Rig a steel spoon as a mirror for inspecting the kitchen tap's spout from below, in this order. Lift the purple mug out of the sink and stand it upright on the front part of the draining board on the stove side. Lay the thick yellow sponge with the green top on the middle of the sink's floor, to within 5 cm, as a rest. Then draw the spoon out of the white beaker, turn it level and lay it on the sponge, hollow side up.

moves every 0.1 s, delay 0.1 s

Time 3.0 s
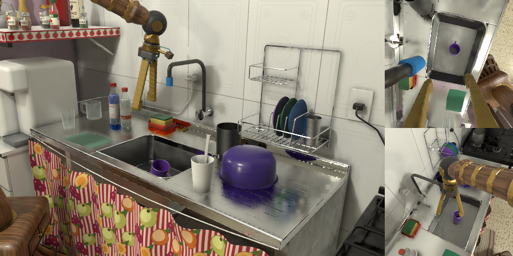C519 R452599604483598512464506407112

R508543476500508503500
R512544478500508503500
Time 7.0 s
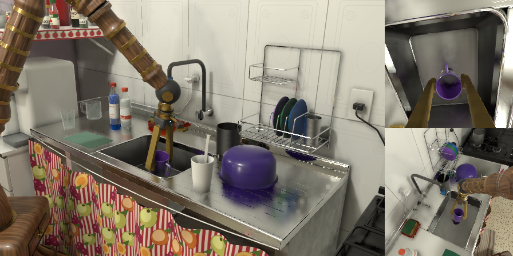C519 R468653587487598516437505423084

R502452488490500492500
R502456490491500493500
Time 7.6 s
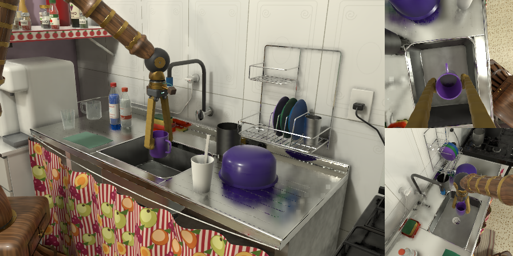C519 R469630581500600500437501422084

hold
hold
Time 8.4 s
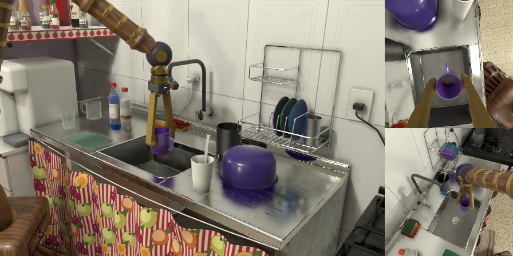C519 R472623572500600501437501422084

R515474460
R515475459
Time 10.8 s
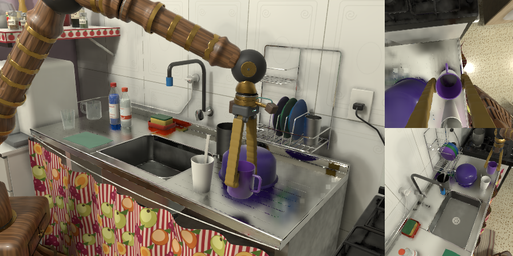C519 R540623488499600497437497423084

R508522501
R503515501
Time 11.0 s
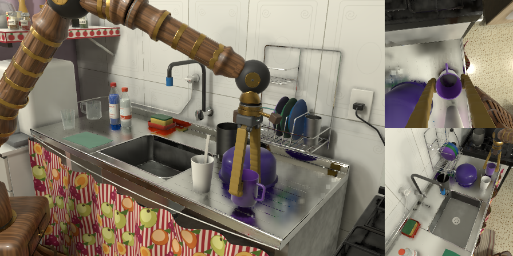C519 R542629487500600497437497423084

R501509501
R500505501500500499524
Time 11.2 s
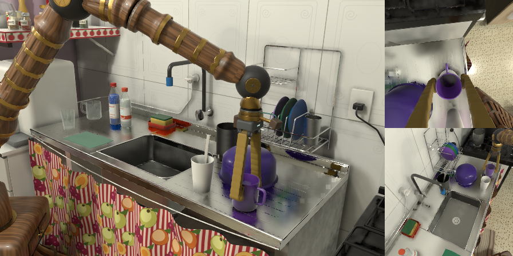C519 R543632488500600497437498422084

hold
R500501500
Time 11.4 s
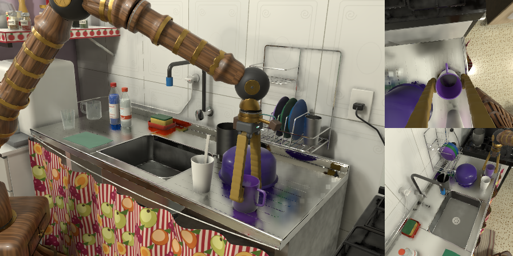C519 R543633488501600497437498423084

hold
hold
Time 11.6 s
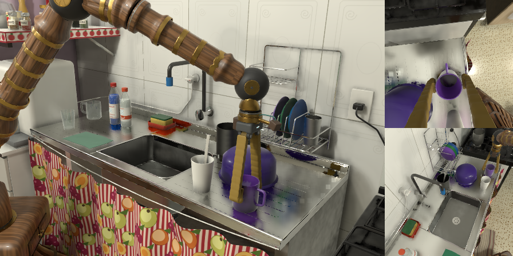C519 R543633488501600497437498422094

hold
hold
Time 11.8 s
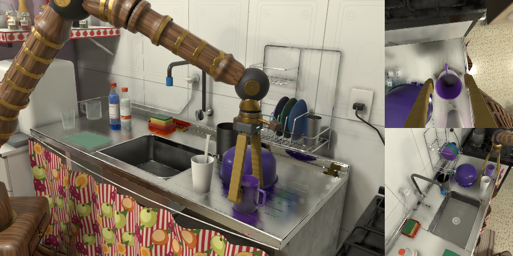C519 R543633488501600497437498422108

hold
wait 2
R499493500
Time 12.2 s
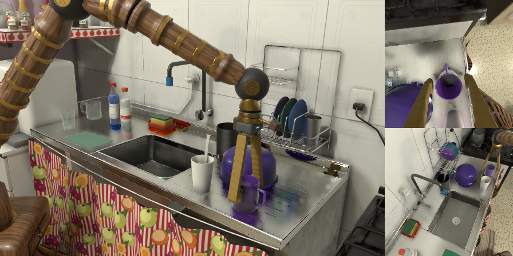C519 R543633488501600497437498422108

R499486501
R498476503500499500500
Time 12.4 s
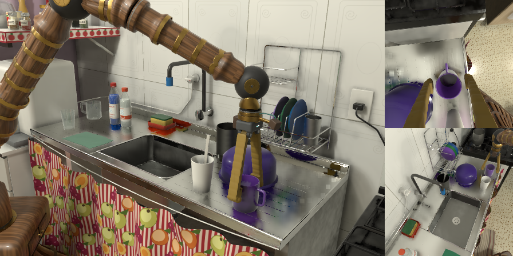C519 R543631488501600497437498422108

R495469507500498500518
R490466516500497500500
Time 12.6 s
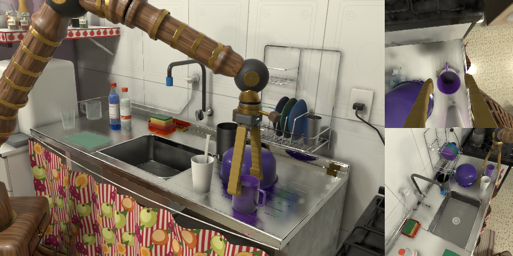C519 R542626489501600497438498422108

R485470525500496500500
R479478533500495500500
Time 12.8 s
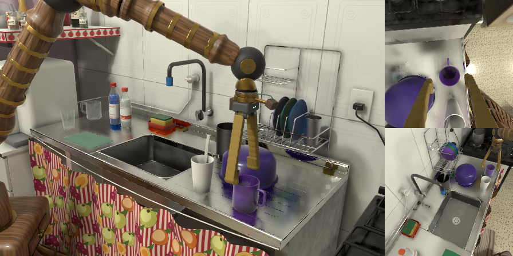C519 R540618493501600497440498420112

R474484540501494500500
R471488542501493500500
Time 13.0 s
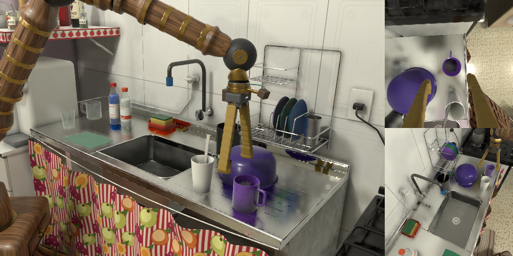C519 R534614501502600497443498418126

R470491542501492500500
R469492541501493500500
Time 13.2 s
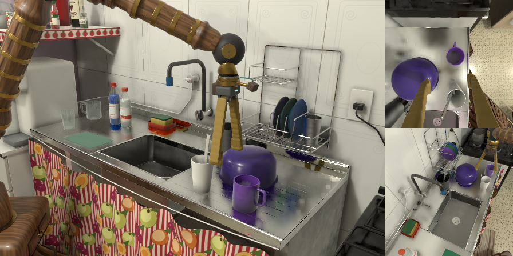C519 R528612511503600497448499415126

R469493541501493500500
R468494541501492500500
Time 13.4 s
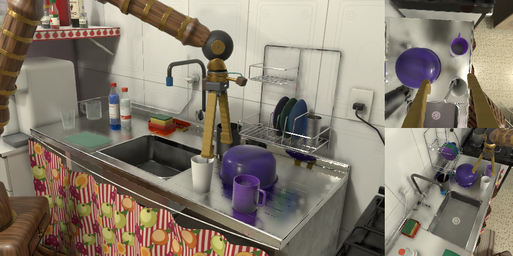C519 R521610520504600497453499412126

R467495541501492500500
R467496540502492500500
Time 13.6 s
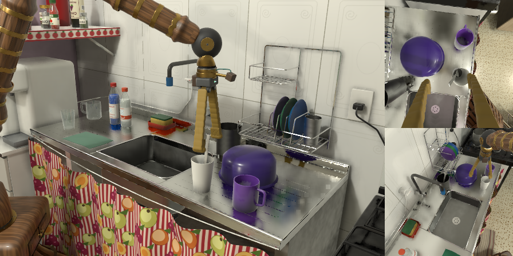C519 R514609529505600497459499409126

R466497540502492500500
R466497540501492500500
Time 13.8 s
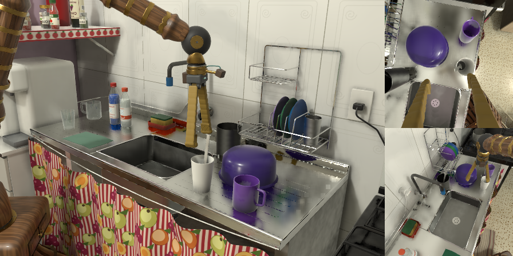C519 R506608538505600498464500407126

R466498539501491500500
R466499539502490500500
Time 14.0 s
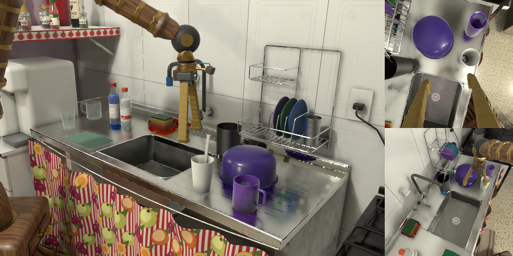C519 R499608547506600498470500404126

R466500540502490500500
R467501540502491500500
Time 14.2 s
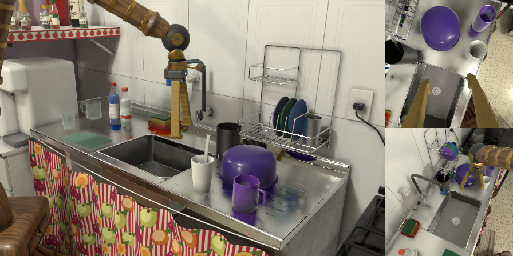C519 R491608556507600499478500402126

R467501540501490500500
R468502541501489500500
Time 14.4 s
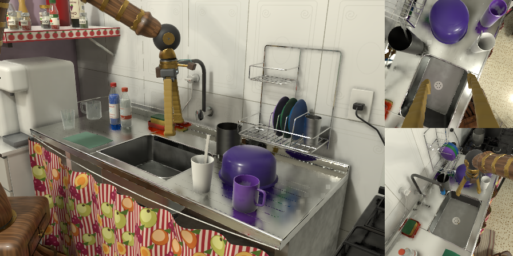C519 R484608565508600499485501401126

R469502542502489500500
R471504543502489500500
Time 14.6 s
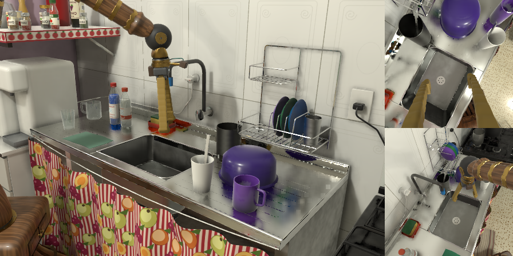C519 R476609574509600500494500400126

R473504544502489500500
R475504545502489500500
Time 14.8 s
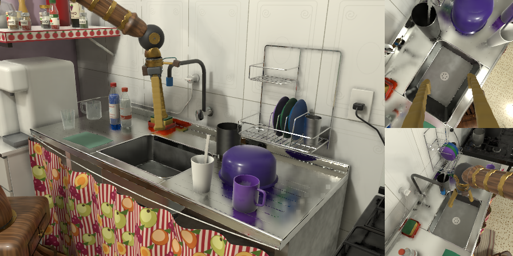C519 R470610584510600501502500400126

R478504547502488500500
R481505549502487500500
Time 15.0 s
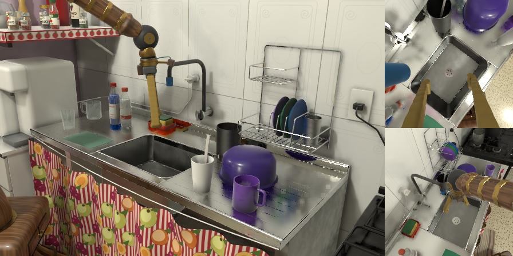C519 R465611594510599502511500401126

R485505550502487500500
R488505551502487500500
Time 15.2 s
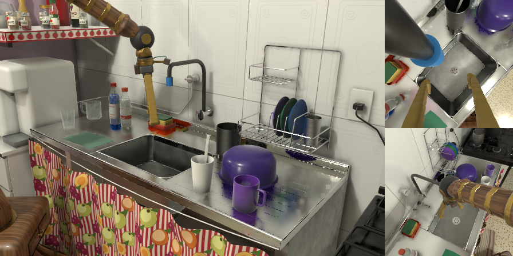C519 R460612605511599503521500402126

R491505551502487500500
R494504552503486500500
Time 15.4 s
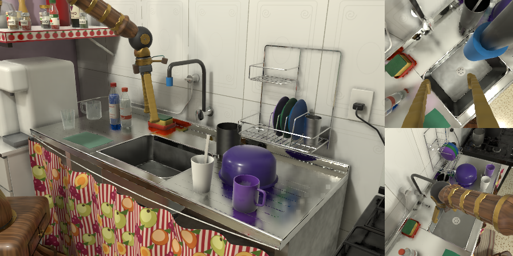C519 R458613616511599504531500405126

R497503553503486499500
R500504553502486499500
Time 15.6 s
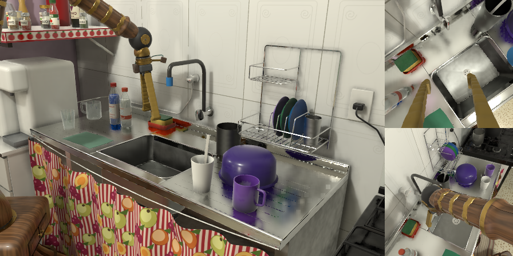C519 R457614628511599506541501409126

R502504553502485499500
R504504553502485499500
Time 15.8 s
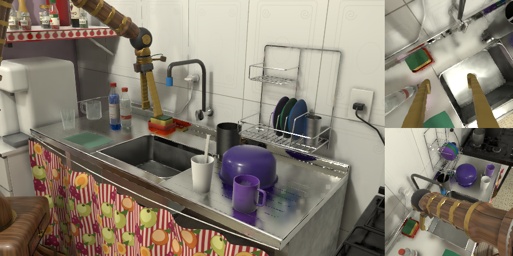C519 R456614640511599507550500414126

R506503553502485499500
R507505552502485499500
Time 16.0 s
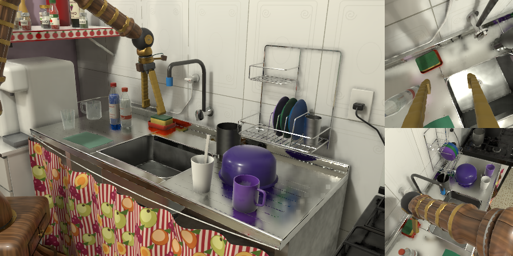C519 R457615648511599508558500418126

R508506551503486499500
R509508546503487499500
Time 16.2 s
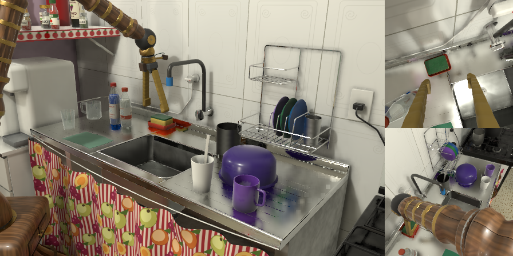C519 R458616663511599510569500427126

R508509539502488499500
R507507527502492499500
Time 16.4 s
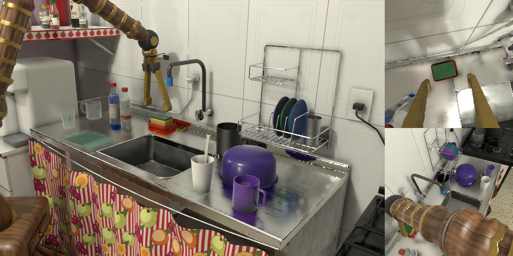C519 R460618673510599512575500434126

R504504516502495499500
R502502508
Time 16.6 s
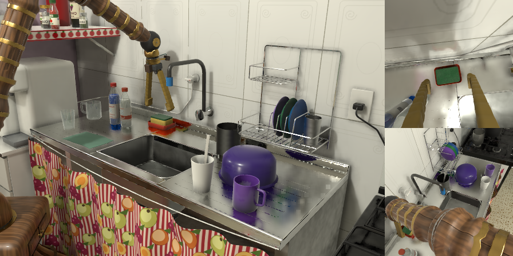C519 R461620678510599513579500438126

hold
hold
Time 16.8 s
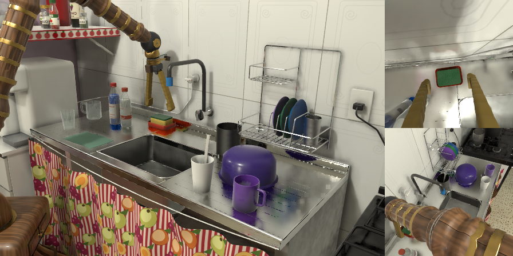C519 R462620679510599514580500439126

hold
R501505501499500501500
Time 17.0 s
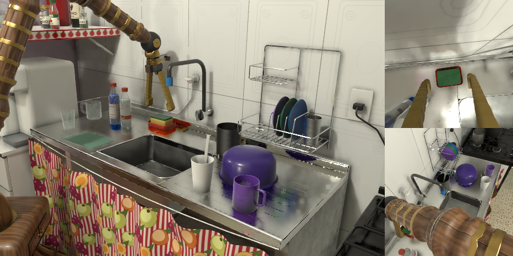C519 R462620679510598514579500439126

R501511502497500502500
R501520503495501503500
